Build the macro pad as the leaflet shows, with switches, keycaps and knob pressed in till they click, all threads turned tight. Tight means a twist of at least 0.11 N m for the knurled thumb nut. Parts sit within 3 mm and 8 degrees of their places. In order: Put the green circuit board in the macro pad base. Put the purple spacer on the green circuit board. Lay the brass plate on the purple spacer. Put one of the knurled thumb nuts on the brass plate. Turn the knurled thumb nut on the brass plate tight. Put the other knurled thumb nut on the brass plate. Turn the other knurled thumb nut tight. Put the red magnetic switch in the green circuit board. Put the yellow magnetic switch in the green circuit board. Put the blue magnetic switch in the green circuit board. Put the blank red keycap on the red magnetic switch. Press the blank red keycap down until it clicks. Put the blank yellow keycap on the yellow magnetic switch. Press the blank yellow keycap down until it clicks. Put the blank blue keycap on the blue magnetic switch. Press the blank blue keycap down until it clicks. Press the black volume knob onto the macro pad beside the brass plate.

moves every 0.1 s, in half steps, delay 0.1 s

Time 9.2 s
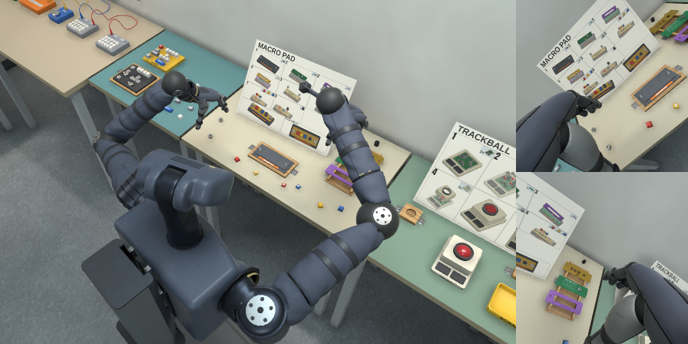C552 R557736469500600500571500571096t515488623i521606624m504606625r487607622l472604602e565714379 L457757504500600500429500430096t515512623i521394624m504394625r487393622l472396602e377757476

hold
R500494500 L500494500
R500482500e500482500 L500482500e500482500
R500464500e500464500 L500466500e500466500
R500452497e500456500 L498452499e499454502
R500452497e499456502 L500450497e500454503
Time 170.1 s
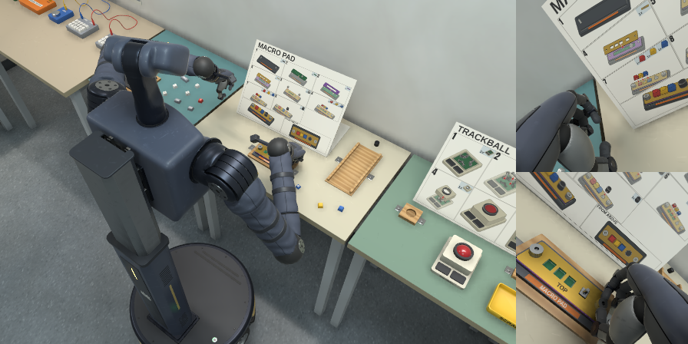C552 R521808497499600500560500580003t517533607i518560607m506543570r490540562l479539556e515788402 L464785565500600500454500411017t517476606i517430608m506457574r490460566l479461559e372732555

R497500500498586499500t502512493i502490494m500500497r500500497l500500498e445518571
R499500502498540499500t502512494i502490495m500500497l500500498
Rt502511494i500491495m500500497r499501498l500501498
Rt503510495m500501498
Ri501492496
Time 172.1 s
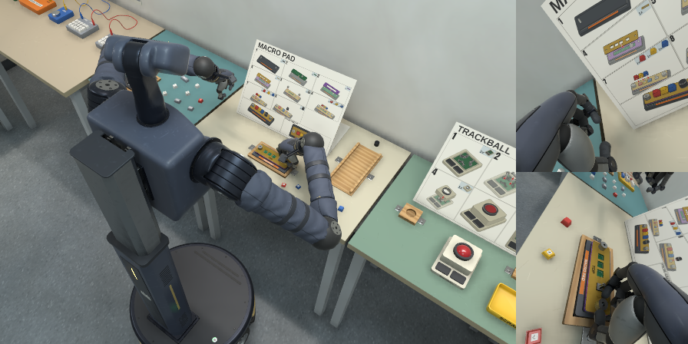C552 R521808498500600500444500583009t517530607i518564608m507544573r490540564l478540558e542767401 L464785565500600500454500411017t517476606i517430608m506457574r490460566l479461559e372732555

hold
R502500501499506502500t500505500i500495500m500500501r500500501l501499501
R502500501500518500500
R500500500500544500500t500500499i500497500e473526480
R498500499500578500500t501504497i501498497m500500499r500501499e443554473
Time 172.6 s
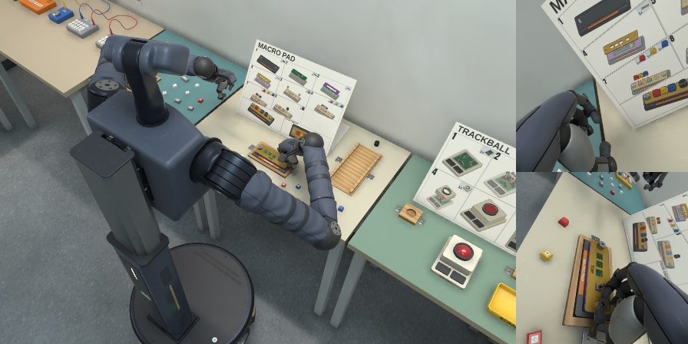C552 R521808498500600500449500586006t517532607i518561608m507544574r490540566l479539559e542767400 L464785565500600500454500411017t517476606i517430608m506457574r490460566l479461559e372732555

R500502497500602500500t501510495i501493495m500500497r500500497l500500498
R500500497501614498500t502515492i503488492e412568498
R500498497500616497500t502514493i502488494m500500497r500500497l501500497
R498498499501616498500t502515493i502487494m500500497r500500497
R498498499501618498500m500500497r500500497l501501497
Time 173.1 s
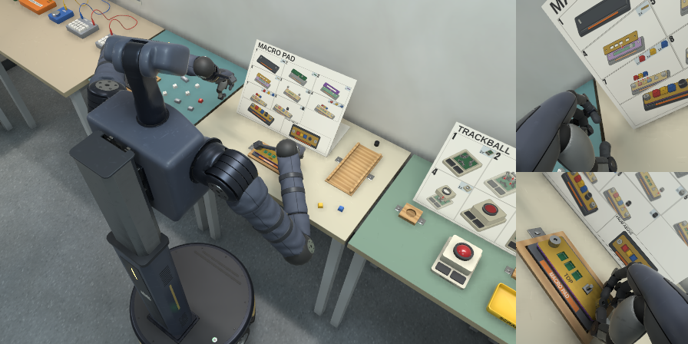C552 R521808497500600500547500588004t517533606i518560607m507544571r490540563l479539557e516787401 L464785565500600500454500411017t517476606i517430608m506457574r490460566l479461559e372731555

R498498499498618499500t502514493m500500497r500500497
R498498499498594499500t502513493i502489493m500500497r500500497l500500498e435522579
R500498500498548499500t502512494i502490494m500500497r500501497l500500498
R500498500500514500500t502510495i502491495m500500497l500500498
Rm500500497l500501498
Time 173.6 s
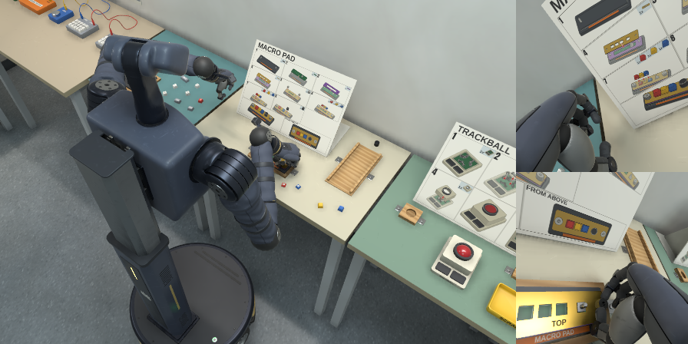C552 R521808496500600500595500532004t517533606i518560608m507544566r490540559l479539553e501793415 L464785565500600500454500411017t517476606i517430608m506457574r490460566l479461559e372732555

Rt501508496i501493496m500501498r499501499
Rt501505498i501496498m500501498r499501499l500501499
Rt500503498i500497498l500501499
R502498501t501504498r500502499
R502498504t500503498
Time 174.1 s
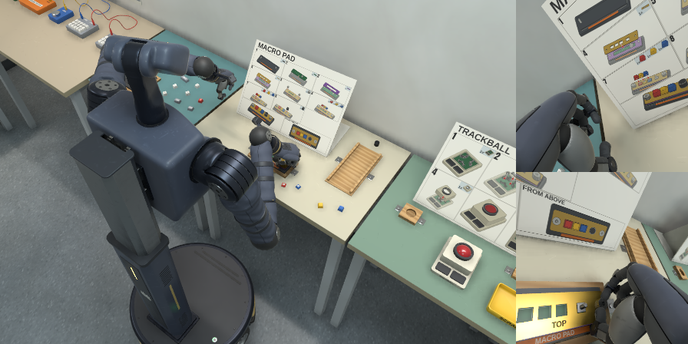C552 R521808496500600500595500531005t517533607i518560608m507545562r490541557l478541551e501793415 L464785565500600500454500411017t517476606i517430608m506457574r490460566l479461559e372732555

Rt501504498m500500501
R502498501t501505497i501496498
Rt501507496i501495497
Rt501506497i501495498
R502498501500490500500t500502499i500498499
R502498501500474500500t500499500i500501500
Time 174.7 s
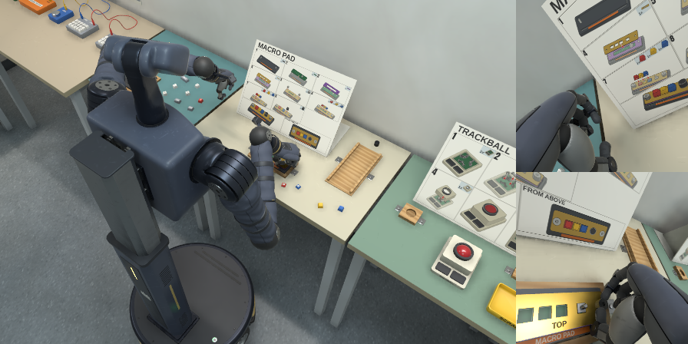C552 R521808496500600500594500534005t517533607i518560608m507545563r490543556l478541551e501793414 L464785565500600500454500411017t517476606i517430608m506457574r490460566l479461559e372732555

R503498502500440500500t500498500i500502500e554484453
R503500502500406500500t500497501i500503500
R503500502499388502500t500498500
R502500501499384502500
R500500503500384503500t500500499
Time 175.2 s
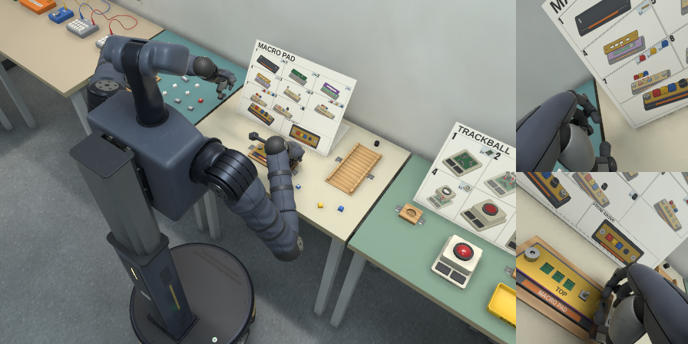C552 R521808497501600499547501588010t517529607i518563608m507545563r490543556l478541551e517787402 L464785565500600500454500411017t517476606i517430608m506457574r490460566l479461559e372732555

R499500502500384503500
R499498502500386503500
R500498503502392504500m500499502r500499502l500499501
R500496503503428502500t500501500i500501500m500499505l500499503
R499498502503472502500m500500506r500498506
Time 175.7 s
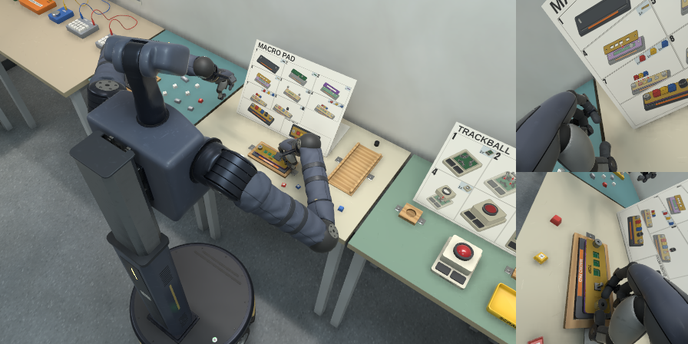C552 R521807498501600500446501584009t517529607i518563608m507544565r490542558l478540552e541768401 L464785565500600500454500411017t517476606i517430608m506457574r490460566l479461559e372732555

R498500499500494503500m500500506r500500504l501498503
Rr500500504l501498503
Rr500500502
hold
Rr500499501l500501501
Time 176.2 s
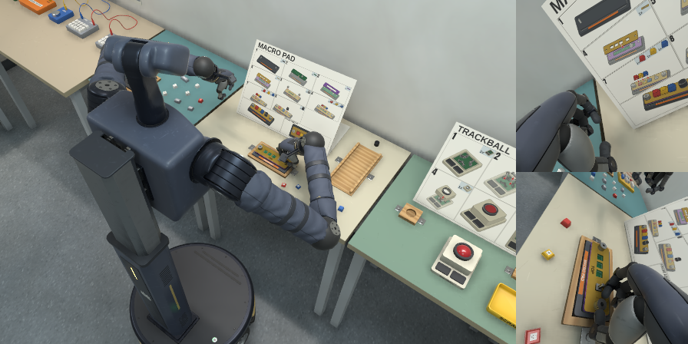C552 R521808498500600500444500583009t517530607i518564608m507544571r490541563l479538556e542768401 L464785565500600500454500411017t517476606i517430608m506457574r490460566l479461559e372732555

R498500499
R498502499l500501501
hold
hold
hold
R498500499500512500500t500505500i500495500m500500503r500500503l500500502
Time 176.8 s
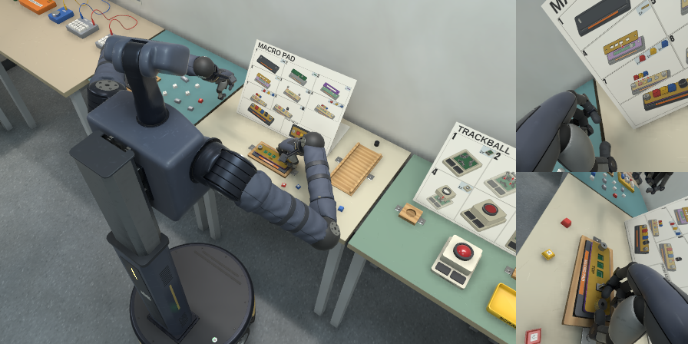C552 R521808498500600500444500583009t517530607i518564608m507544571r490540564l478539557e541768401 L464785565500600500454500411017t517476606i517430608m506457574r490460566l479461559e372732555

R500500497500528500500t500504500
R502500497498562499500t500500499i500498500r500500502e476520472
R501500498498592499500t501504497i501497497m499500500r500500499
R497500498501608498500t502511494i502491494m500500497r500500497l501500498e431560486
R498500499501614498500t503516492i503487492
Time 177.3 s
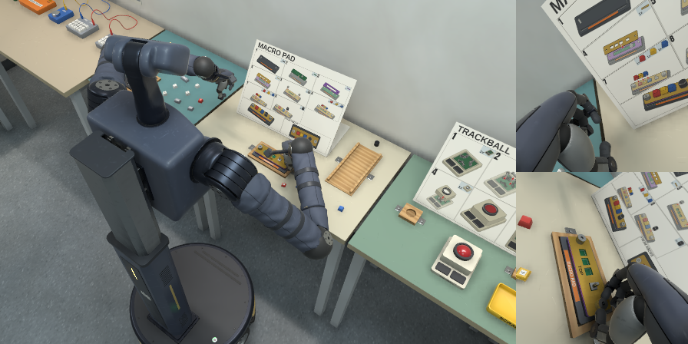C552 R521808497500600499494501600005t517532606i518560607m506544574r490540565l478539559e536772396 L464785565500600500454500411017t517476606i517430608m506457574r490460566l479461559e372732555

R500498497501616498500t502515493m500500497r500500497l501501497
R498498499500616497500t502516493i501486493m500500497r500500497
R496498499498618499500t502515493i499487493m500500497r500500497l501500498
R497500500500612500500t502514493m500500497r500500497l500500498
R498500499498572499500t502513493i502489493m500500497r500500497l500500498
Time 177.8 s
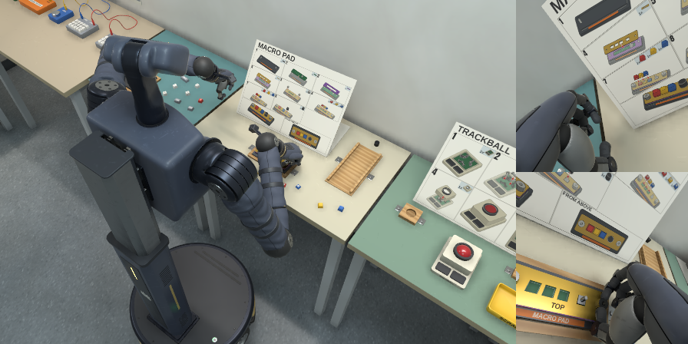C552 R521808496500600500586500551004t517533606i518560608m507544569r490540561l479540555e510791407 L464785565500600500454500411017t517476606i517430608m506457574r490460566l479461559e372732555

R500500500498528499500t502512494i502490494m500500497l500500498
Rt502511495m500500497r500501497l500501498
Rt502510495i502491495m500500497l500501498
R500500500500498500500t502508496i502493496
R502500501500488500500t501503499i501497499m500500501r500500501l500499500
